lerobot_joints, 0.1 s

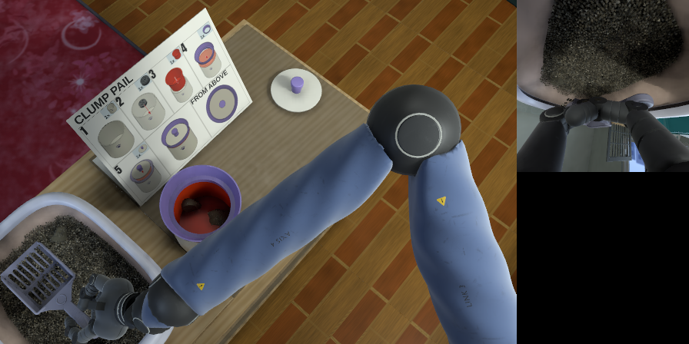R joints 123 17 -122 116 -32 -20 49, 787 153 152, 56 47 -69, -69 72 -8, 0, tips 0 -3 165, 15 -27 117, -15 32 178. Torso joints 531. Base. Camera 444 -29 1173, 30 -26 -92, -65 -76 0
{"j1.pos": 123.1, "j2.pos": 17.4, "j3.pos": -121.8, "j4.pos": 116.5, "j5.pos": -32.5, "j6.pos": -20.0, "j7.pos": 49.3, "grip.pos": 0, "thumb_x.pos": 0.0, "thumb_y.pos": -3.3, "thumb_z.pos": 165.0, "index_x.pos": 15.2, "index_y.pos": -27.2, "index_z.pos": 117.1, "middle_x.pos": -15.2, "middle_y.pos": 31.7, "middle_z.pos": 178.2, "t1.pos": 531.0, "forward.pos": 0.0, "left.pos": 0.0, "turn_left.pos": 0.0}

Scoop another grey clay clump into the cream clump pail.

{"j1.pos": 122.8, "j2.pos": 19.1, "j3.pos": -122.2, "j4.pos": 117.6, "j5.pos": -32.0, "j6.pos": -21.6, "j7.pos": 47.6, "grip.pos": 0, "thumb_x.pos": 0.0, "thumb_y.pos": 2.8, "thumb_z.pos": 162.0, "index_x.pos": 15.2, "index_y.pos": -27.5, "index_z.pos": 116.1, "middle_x.pos": -15.2, "middle_y.pos": 14.2, "middle_z.pos": 172.9, "t1.pos": 531.7, "forward.pos": 0.1, "left.pos": -0.5, "turn_left.pos": -0.3}
